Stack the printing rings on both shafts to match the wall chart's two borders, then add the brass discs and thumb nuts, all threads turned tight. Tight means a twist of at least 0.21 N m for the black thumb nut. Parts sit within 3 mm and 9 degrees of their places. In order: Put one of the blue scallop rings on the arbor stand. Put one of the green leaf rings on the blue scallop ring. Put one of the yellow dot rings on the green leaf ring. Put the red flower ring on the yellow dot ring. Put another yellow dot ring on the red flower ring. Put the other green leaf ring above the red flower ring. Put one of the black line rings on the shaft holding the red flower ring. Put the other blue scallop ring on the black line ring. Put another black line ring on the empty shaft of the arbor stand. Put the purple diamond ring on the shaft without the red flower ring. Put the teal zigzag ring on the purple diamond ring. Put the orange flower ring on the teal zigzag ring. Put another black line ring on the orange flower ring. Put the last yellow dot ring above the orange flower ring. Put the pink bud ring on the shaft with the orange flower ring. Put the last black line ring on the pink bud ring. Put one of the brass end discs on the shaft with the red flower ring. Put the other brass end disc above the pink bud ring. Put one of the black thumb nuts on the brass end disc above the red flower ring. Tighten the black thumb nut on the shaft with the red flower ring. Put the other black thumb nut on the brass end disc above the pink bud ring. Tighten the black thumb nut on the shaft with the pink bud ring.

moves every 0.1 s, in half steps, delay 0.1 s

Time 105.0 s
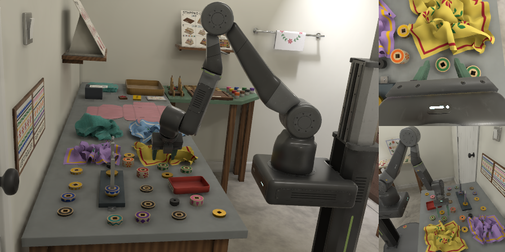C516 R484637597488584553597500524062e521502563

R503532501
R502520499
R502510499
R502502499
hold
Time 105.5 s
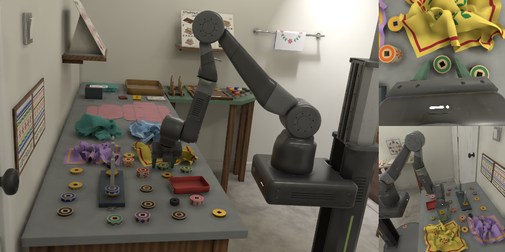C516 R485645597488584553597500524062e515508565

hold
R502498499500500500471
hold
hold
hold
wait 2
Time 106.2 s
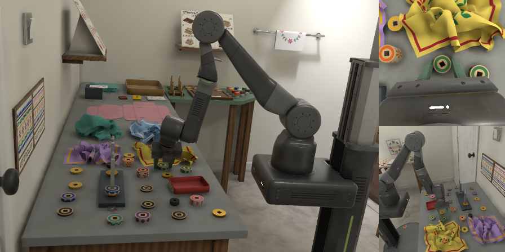C516 R485645597488584553597500524043e516508565

hold
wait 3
R501478497
R498454492
R489440474503504501500
R478436452503510501500
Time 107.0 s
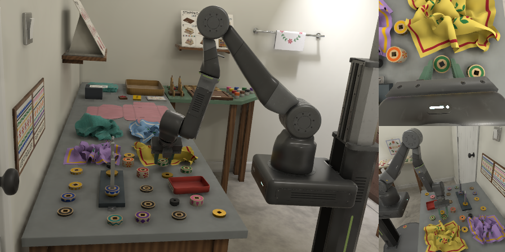C516 R484639596487584553597500523043e519505563

R470440434500514500500
R468448426499514498500
R466452423500514500500
R466452423500516500500
R464452423500516500500
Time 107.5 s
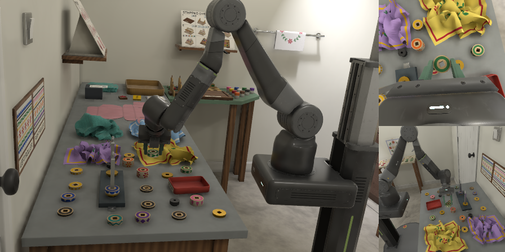C516 R475624577494584554599500511043e527498548

R464452423500514500500
R465452425500514500500
R465452425500516500500
R465454425500516500500
R465454425500514500500
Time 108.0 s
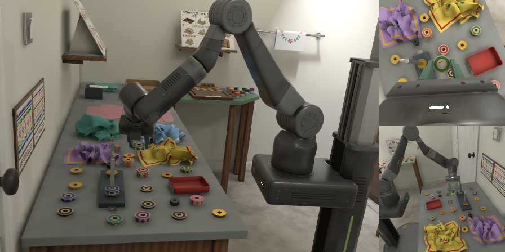C516 R465611556502584554600500496043e530499537

R465454425500512500500
R464456423500512500500
R464464421498516501500
R465474425498516501500
R472492440500512500500
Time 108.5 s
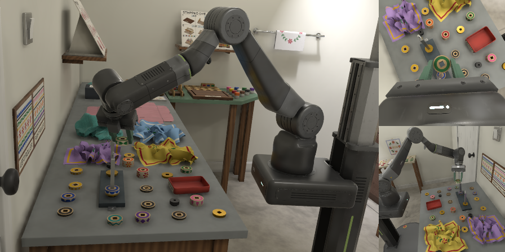C516 R455600534510584553598500483043e527505527

R479508456
R489512478500502500500
R499510496
hold
hold
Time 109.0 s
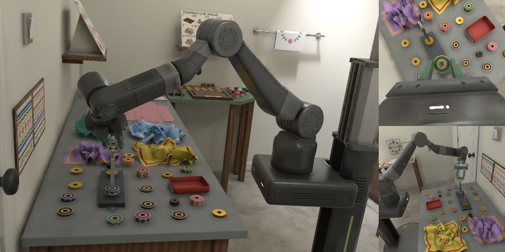C516 R451602526512584553598499478043e523514522

hold
hold
hold
R501498504
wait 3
R503512501
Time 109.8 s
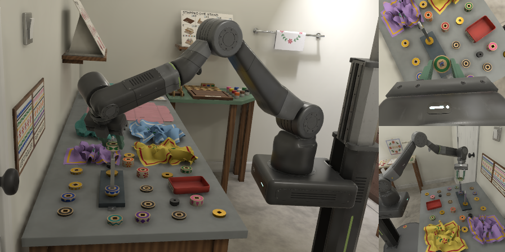C516 R451602526512584553598500478043e523514522

R502524499
R502530499
R503530501
R503532501
R501532502
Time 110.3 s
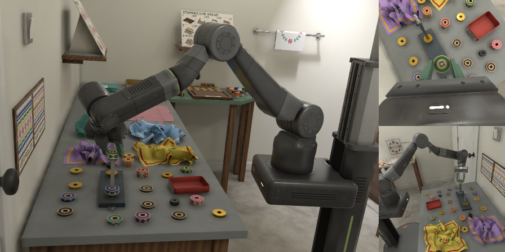C516 R451609526512584553598499478043e521516521

R501542502
R503554503
R503560501
R501562502
R501560502
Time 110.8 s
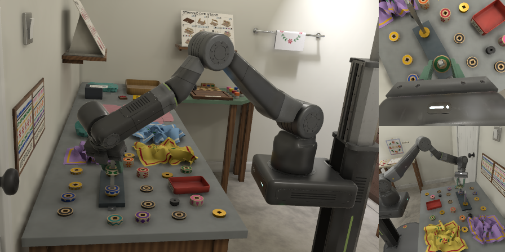C516 R451623526512584553598500478043e518523519

R503554501
R503538501
R501522502
R501508502
hold
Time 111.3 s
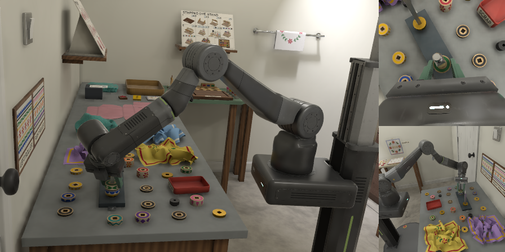C516 R451634526512584553598500478043e514530517

hold
R503498501500502500519
hold
hold
hold
hold
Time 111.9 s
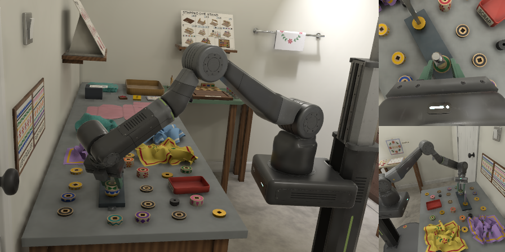C516 R451634526513584553597499478043e514530517

hold
hold
hold
R501474502
R502448499
R501422496
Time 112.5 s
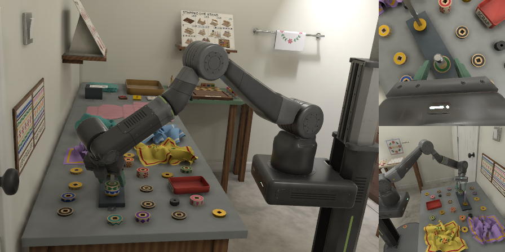C516 R450631526513584553597500478062e514529517

R501404496
R501394496
R501398502
R502416531500508500500
R501440567500516500500
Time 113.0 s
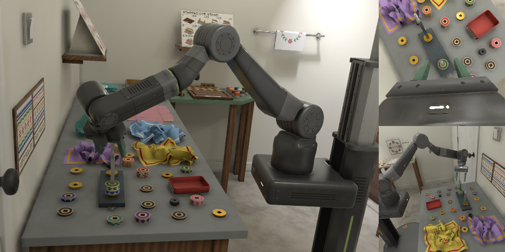C516 R450605525513584553597500477062e521517520

R501468592500520500500
R502490602500522500500
R503500606500524500500
R503498606500524500500
R503500606502524499500
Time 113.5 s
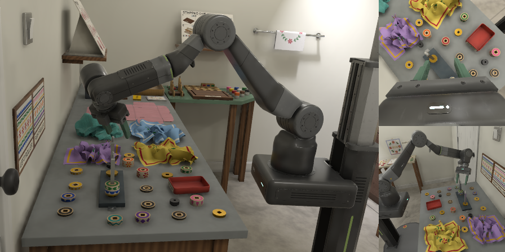C516 R450599551523584549591500458062e519511534

R502504604503524501500
R502512602501522502500
R501520601500522500500
R501530599500524500500
R501540594500524500500
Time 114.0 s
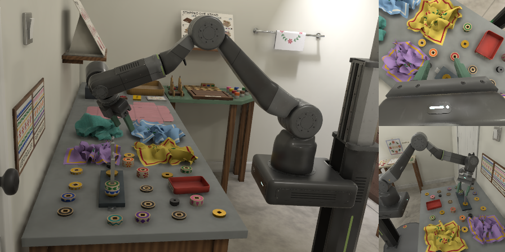C516 R450603579533584543579500438062e514512550

R502548590500524500500
R503554587500524500500
R503556585503522501500
R502556583503522501500
R501558580500522500500
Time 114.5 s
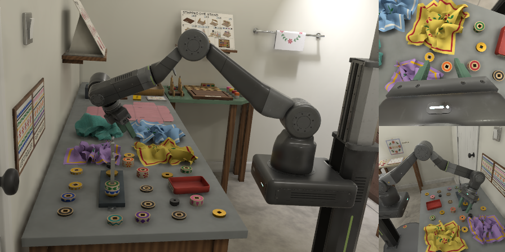C516 R450618604542584534563500422062e506523565

R501560575500520500500
R502556556500512500500
R500546534
R501528515501500502500
R501514504
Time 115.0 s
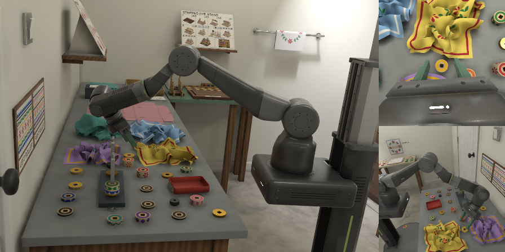C516 R450633619546584528553499415062e500538577

R502504499
hold
hold
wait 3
R503498495
hold
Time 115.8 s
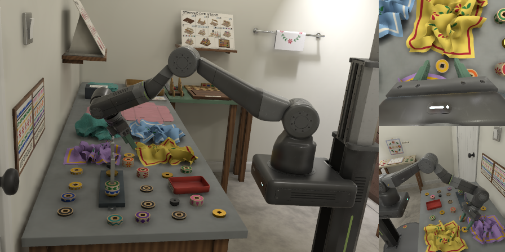C516 R450634620546584529553500415062e499539577

hold
hold
R500514500
R500532500
R502540499
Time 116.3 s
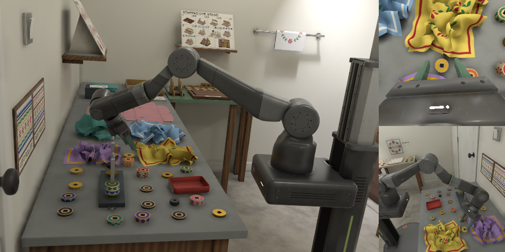C516 R450636619546584529553500415062e499539577

R502538499
R502532499
R499522498
R501508497
hold
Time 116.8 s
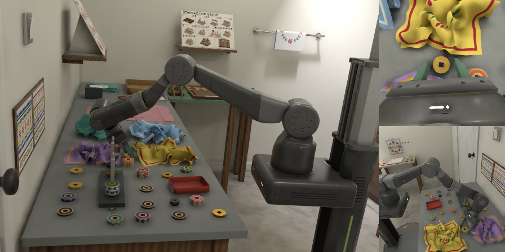C516 R450645619546584529553500415062e497546578

R502498499
hold
R502498499500500500471
hold
hold
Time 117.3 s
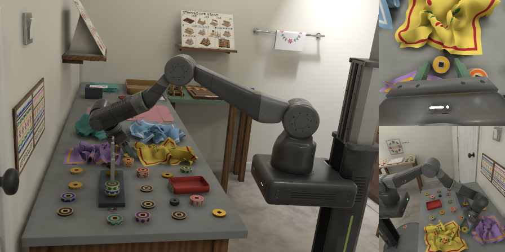C516 R450645619546584529553500415059e497546577

hold
hold
hold
R503476497
R503452491500504500500
R503434470501516502500
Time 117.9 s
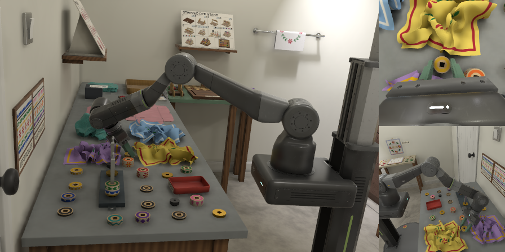C516 R450642619546584528553500415043e497545577

R504426446499532503500
R504424427499542503500
R505430418499546503500
R506434414499548503500
R506434414499550503500
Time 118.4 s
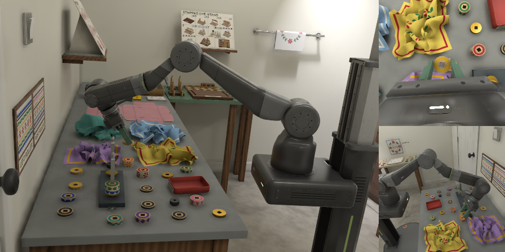C516 R451623602551585512521501402043e501533573

R504434415499550503500
R504434415499548503500
R503434413498548501500
R503436413498550501500
R502444409500550500500
